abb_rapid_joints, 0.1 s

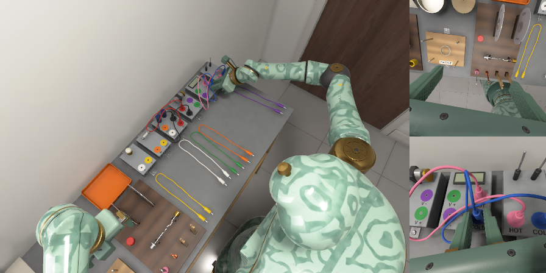R joints 94 61 -98 88 -113 36 4, 664 -347 54, 65 24 -72, 36 -93 1, 20. L joints -4 125 37 111 164 -112 75, 416 329 314, 0 0 -100, 0 -100 0, 110. Torso joints 237. Base. Camera 215 219 974, 30 -34 -89, -74 -67 0
T_ROB_R: MoveAbsJ [93.8,61.2,-98.3,88.2,-112.8,35.5,3.7], vmax, fine, tool0;
T_ROB_R: g_MoveTo 20.0;
T_ROB_L: MoveAbsJ [-4.2,125.1,37.2,110.7,163.8,-112.4,74.8], vmax, fine, tool0;
T_ROB_L: g_MoveTo 110.0;
Set_torso [237.3];
Set_base [0.0,0.0,0.0];

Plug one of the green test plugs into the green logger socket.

T_ROB_R: MoveAbsJ [95.1,64.0,-97.8,91.8,-114.1,37.0,4.3], vmax, fine, tool0;
T_ROB_R: g_MoveTo 24.0;
T_ROB_L: MoveAbsJ [-4.1,125.1,37.2,110.8,163.9,-112.4,74.9], vmax, fine, tool0;
Set_base [0.1,0.0,0.0];
